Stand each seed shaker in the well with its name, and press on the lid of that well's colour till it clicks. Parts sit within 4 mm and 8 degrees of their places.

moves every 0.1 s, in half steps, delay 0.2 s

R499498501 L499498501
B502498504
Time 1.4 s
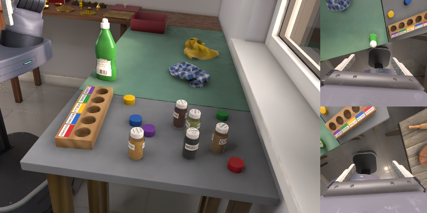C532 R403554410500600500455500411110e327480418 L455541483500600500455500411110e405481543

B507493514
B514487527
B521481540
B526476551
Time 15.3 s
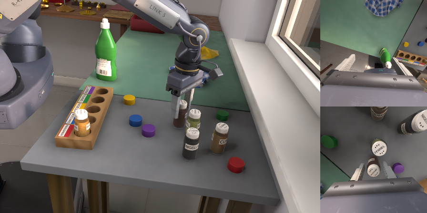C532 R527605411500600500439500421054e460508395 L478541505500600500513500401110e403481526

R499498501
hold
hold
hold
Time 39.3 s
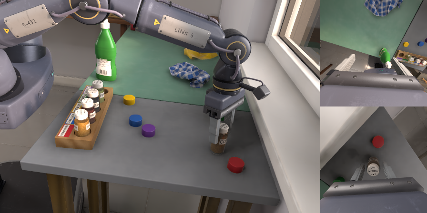C532 R551605385508599493432500427054e470526392 L478541505500600500513500401110e403481526

hold
hold
hold
hold
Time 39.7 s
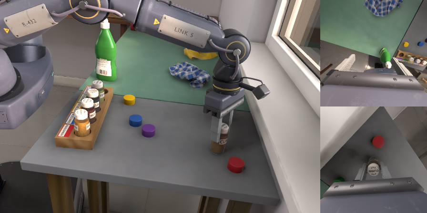C532 R551605385508599492432500427037e470526392 L478541505500600500513500401110e403481526

R489488505
R474478514
R451470530
R431468544500502500500
R419468554
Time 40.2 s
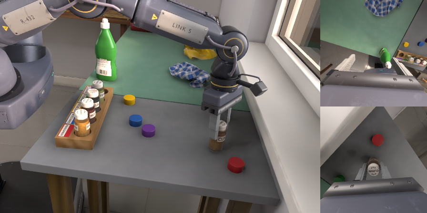C532 R548602387508599492432500427037e468522392 L478541505500600500513500401110e403481526

R414470555501502501500
R412472555501502501500
R412472555501504501500
R411472558
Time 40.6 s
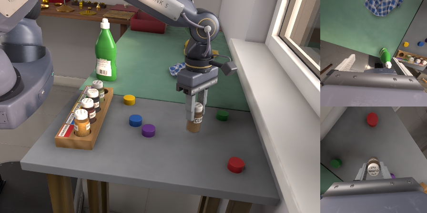C532 R532596397508599492431500427037e457504395 L478541505500600500513500401110e403481526

R413474557499502501500
R413472557499502501500
R414472555501504501500
R413472557
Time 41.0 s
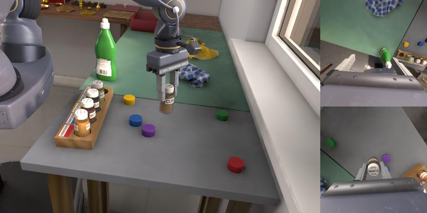C532 R513590410508599492430500429037e443491397 L478541505500600500513500401110e403481526

R414474555500502500500
R413474557
R414472555499502501500
R413472557500504503500
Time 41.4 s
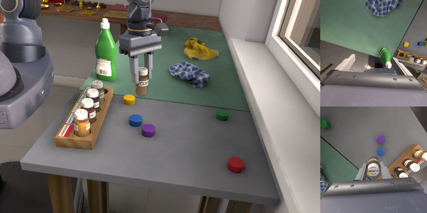C532 R495585422508599492428500430037e431484398 L478541505500600500513500401110e403481526

R414476555
R419492551500502500500
R426514547500502500500
R449546533e511502520
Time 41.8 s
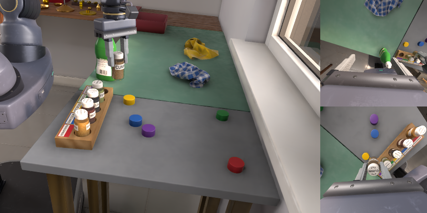C532 R477579434507599492427500432037e420479398 L478541505500600500513500401110e403481526

R469570519
R487564507
R496542501
R499520499
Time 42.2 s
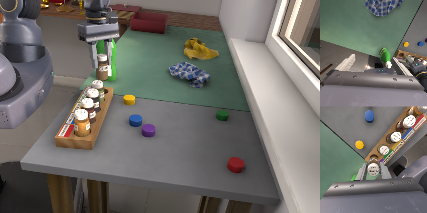C532 R465588442507599492426500432037e421479402 L478541505500600500513500401110e403481526

hold
hold
hold
hold
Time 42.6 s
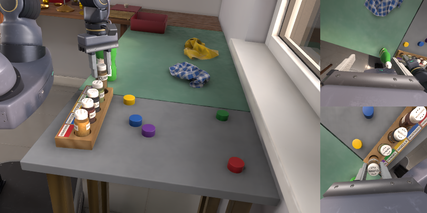C532 R465594442507599492426500432037e424480405 L478541505500600500513500401110e403481526

hold
R499500499
hold
R499500499
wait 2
R499506499
R499516499
R497526500
R497528500
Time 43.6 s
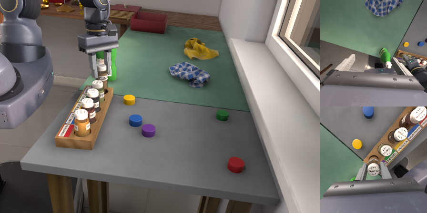C532 R465595442507599492426500432037e424480406 L478541505500600500513500401110e403481526

R499526499
R499518499501500499517
R499510499
hold
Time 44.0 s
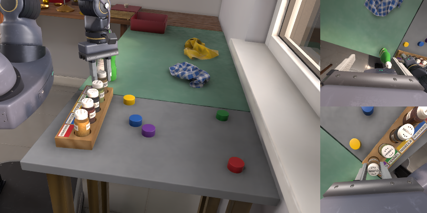C532 R465601442507599492426500432037e427482409 L478541505500600500513500401110e403481526

hold
hold
hold
R497482500
R499464501
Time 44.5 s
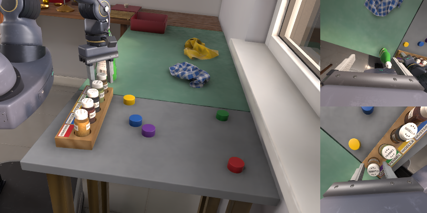C532 R465602442507599492426500432054e428482410 L478541505500600500513500401110e403481526

R500438500
R507420499
R524436496503498503500
R538468496504496504500
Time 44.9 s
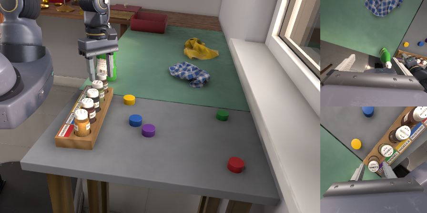C532 R465595442507599492426500432054e424480406 L478541505500600500513500401110e403481526

R544502494504494504500
R543524495504494504500
R545540495504496504500
R548550495504494504500
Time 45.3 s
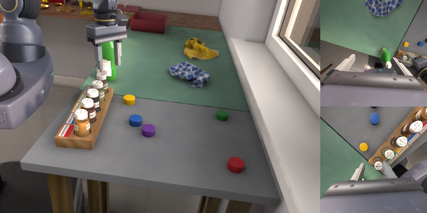C532 R472587441505600495428500430054e424480402 L478541505500600500513500401110e403481526

R550564494504494504500
R545572495504496504500
R530560496504496501500
R513540499
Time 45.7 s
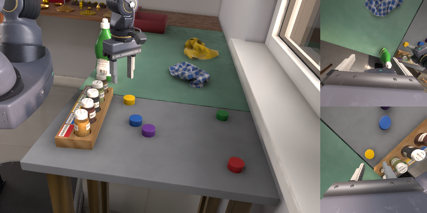C532 R483598440501600498431500428054e436486406 L478541505500600500513500401110e403481526

R501518499
hold
hold
hold
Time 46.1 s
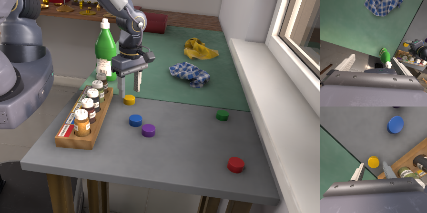C532 R487608440500600500432500426054e444492408 L478541505500600500513500401110e403481526

R499512501
R499526501
R499532499
R499528499
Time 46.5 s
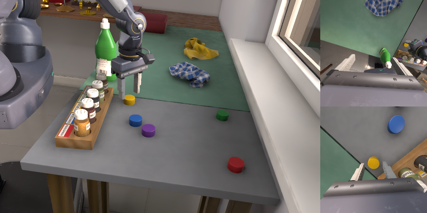C532 R487610440501600500432500426054e444492409 L478541505500600500513500401110e403481526

R499518499
hold
hold
R497498500500500500477
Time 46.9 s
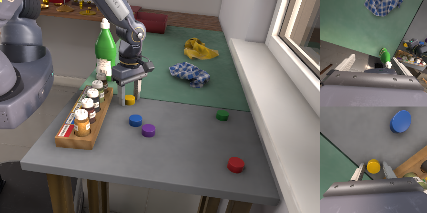C532 R487615440500600500432500426054e448495411 L478541505500600500513500401110e403481526

hold
hold
hold
hold
hold
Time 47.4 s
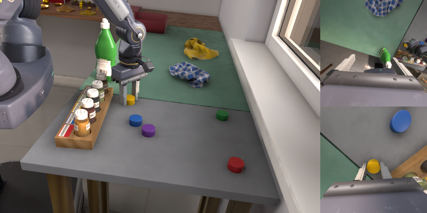C532 R487615440500600500432500426037e448495411 L478541505500600500513500401110e403481526

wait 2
R499484499
R497464497
R490438493
R483418486499502501500
R472410471499504501500
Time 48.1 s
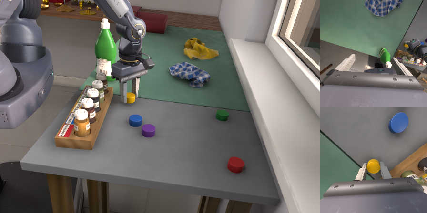C532 R487612440500600500432500426037e446493409 L478541505500600500513500401110e403481526

R461418457500504500500
R455442451500504500500
R455462451500504500500
R458478457499504501500
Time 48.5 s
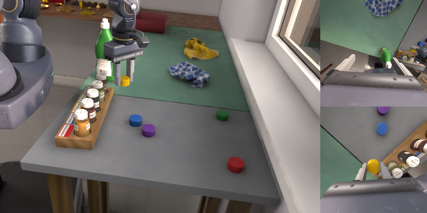C532 R481594434501600500431500428037e432484400 L478541505500600500513500401110e403481526

R460486458499504501500
R454492450500506500500
R446496441500506500500
R455506454500504500500
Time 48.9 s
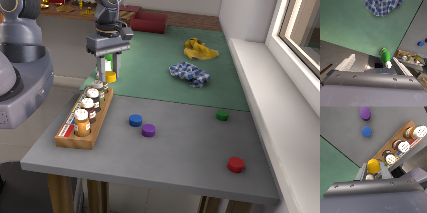C532 R472588424500600500429500430037e421480391 L478541505500600500513500401110e403481526

R474516473
R490514490499502501500
R497504497
R497498500
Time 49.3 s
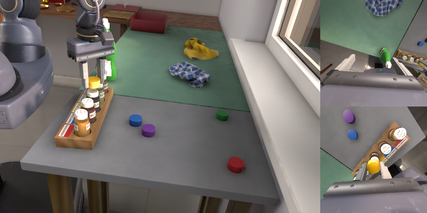C532 R464589414500600500426500432037e413479385 L478541505500600500513500401110e403481526

hold
hold
hold
R499506501
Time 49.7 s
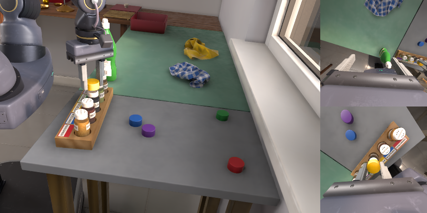C532 R464590414500600500426500433037e413479385 L478541505500600500513500401110e403481526

R499514501
R499516499
R499516499
R499516499
R497516500
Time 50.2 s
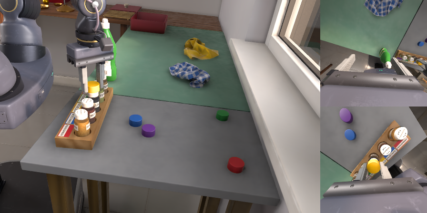C532 R464592414500600500426500433037e415479386 L478541505500600500513500401110e403481526

R497516500
R499516501
R499520501
R497524500
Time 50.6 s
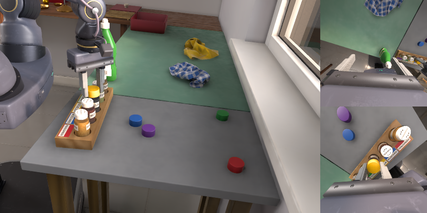C532 R464596414500600499426500433037e417480387 L478541505500600500513500401110e403481526

R497522500
R497520500
hold
hold
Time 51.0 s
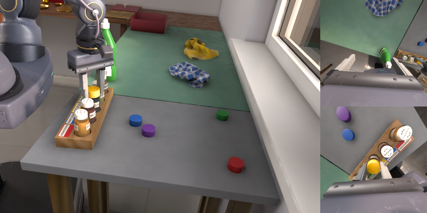C532 R464596414500600499426500433037e418480388 L478541505500600500513500401110e403481526

R497510500
R497502500
R497492500
R497484500
R497484500
hold
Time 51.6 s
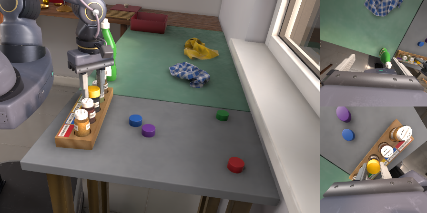C532 R464596414500600500426500433037e418480387 L479541505500600500513500401110e403481526

hold
hold
R497504500
R497510500
R500510500
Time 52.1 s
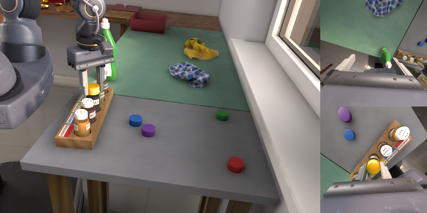C532 R464594414500600500426500433037e416480387 L478541505500600500513500401110e403481526

R500506500501500499517
hold
R497500500500500500500
hold
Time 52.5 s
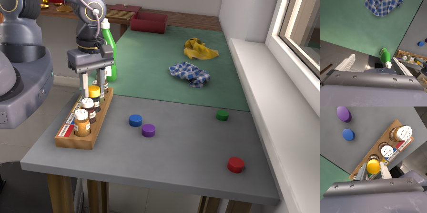C532 R464596414500600500426500433037e418480387 L478541505500600500513500401110e403481526

hold
hold
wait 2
R497482500
R500464500
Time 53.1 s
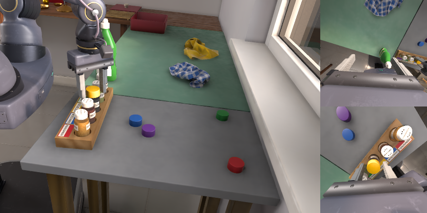C532 R464596414500600500426500433054e418480387 L478541505500600500513500401110e403481526

R507442499
R517434497
R534464495
R550502494
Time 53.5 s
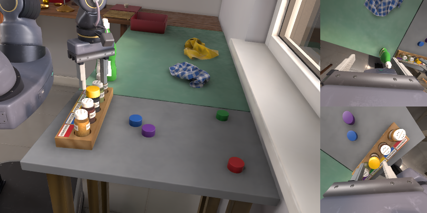C532 R465587414500600500426500433054e413479385 L478541505500600500513500401110e403481526

R550524494
R543532495
R550544494
R565560492e583530522
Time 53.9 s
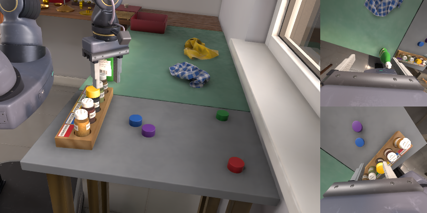C532 R475588413500600500426500433054e418480387 L479541505500600500513500401110e403481526

R571570490
R568570490
R550554494
R525534498
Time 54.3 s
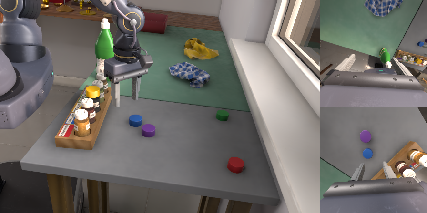C532 R489601411499600500426499433054e434486392 L478541505500600500513500401110e403481526

R510518499
hold
hold
hold
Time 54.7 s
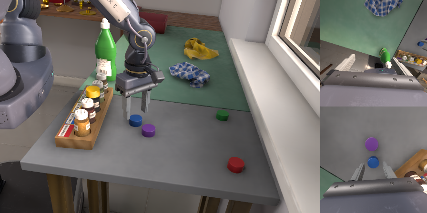C532 R495608410500600500426500433054e444492394 L478541505500600500513500401110e403481526

hold
R499512501
R499526501
R499532499
R499530499
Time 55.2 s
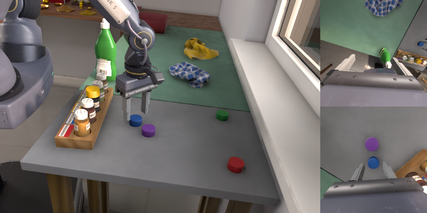C532 R495610411500600500426500433054e444492394 L478541505500600500513500401110e403481526

R499516499
R497504500
hold
R499498501500500500472
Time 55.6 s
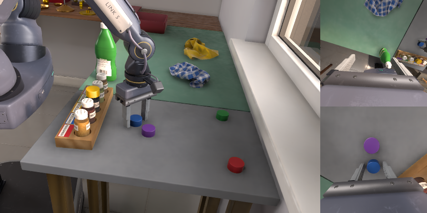C532 R495615410500600500426500433054e448495395 L478541505500600500513500401110e403481526

hold
hold
hold
hold
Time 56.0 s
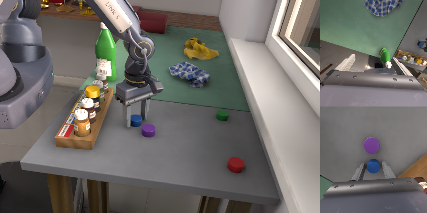C532 R495615411500600500426500433044e448495395 L478541505500600500513500401110e403481526

hold
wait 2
R499486499
R496468499
R487442496
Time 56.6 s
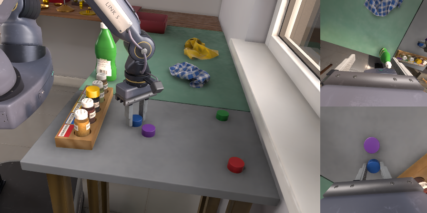C532 R495615411500600500426500433037e448495395 L478541505500600500513500401110e403481526

R476422493500502500500
R458416488
R444428482500504500500
R442446481500506500500
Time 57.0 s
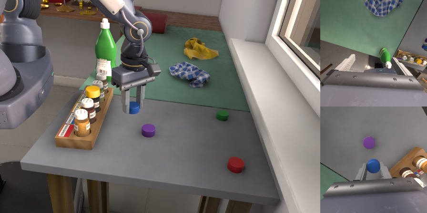C532 R491601409500600500425500433037e439489393 L478541505500600500513500401110e403481526

R442462481
R445476484499504501500
R446482485
R438484482500504500500
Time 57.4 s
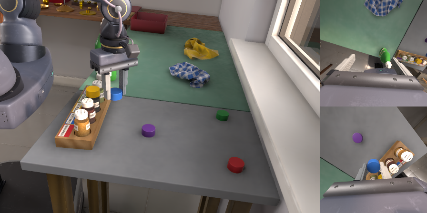C532 R479591405500600500424500436037e423482387 L478541505500600500513500401110e403481526

R430488476500506500500
R444500482
R468512490500502503500
R487510496
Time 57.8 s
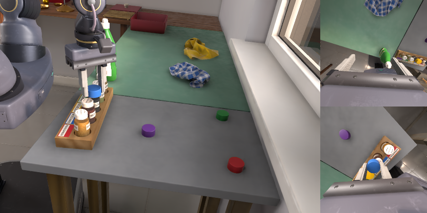C532 R466588401501600500421501438037e410479381 L478541505500600500513500401110e403481526

R496504499500502500500
R497500500
hold
hold
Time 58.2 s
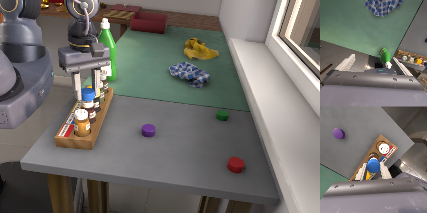C532 R463590400500600500420500439037e408479380 L478541505500600500513500401110e403481526

R499506501
R499512501
R497516500
R499516499
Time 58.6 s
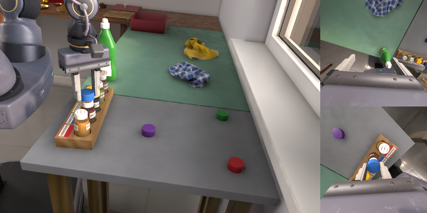C532 R463591400500600500420500439037e409479380 L478541505500600500513500401110e403481526

R499516499
R499516501
R499514501
R497516500
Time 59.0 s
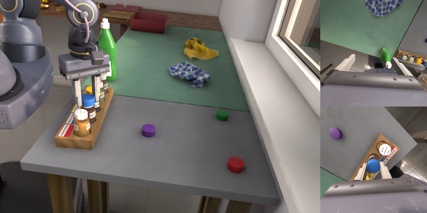C532 R463595400500600500420500439037e412480381 L478541505500600500513500401110e403481526

R497520500
R497524500
R497524500
hold
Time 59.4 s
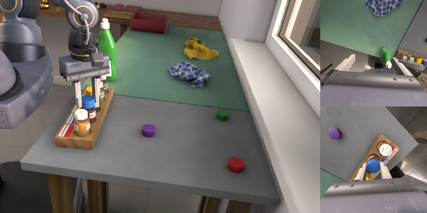C532 R463596400500600500420500439037e413480382 L478541505500600500513500401110e403481526

hold
R497514500
R497504500
R497492500
R497484500
R497484500
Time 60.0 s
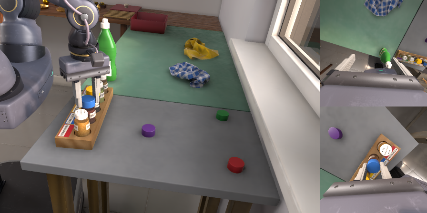C532 R463596400500600500420500439037e413480382 L478541505500600500513500401110e403481526

hold
hold
R499498501
hold
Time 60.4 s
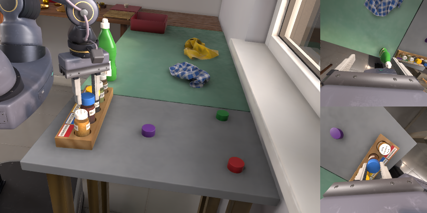C532 R463594400500600500420500439037e411480381 L478541505500600500513500401110e403481526

R499504501
R499510499
R499510499
R497506500500500500517
hold
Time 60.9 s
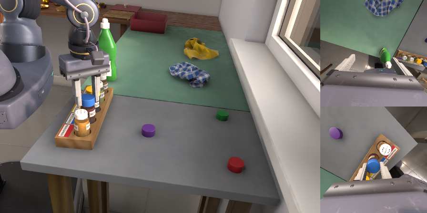C532 R463595400500600500420500439037e412480381 L478541505500600500513500401110e403481526

R499500501
hold
hold
hold
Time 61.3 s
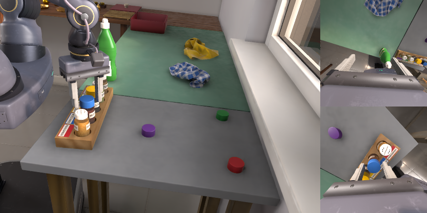C532 R463596400500600500420500439054e413480382 L478541505500600500513500401110e403481526

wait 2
R499484499
R499464499
R506442500
R520432500
R544458499
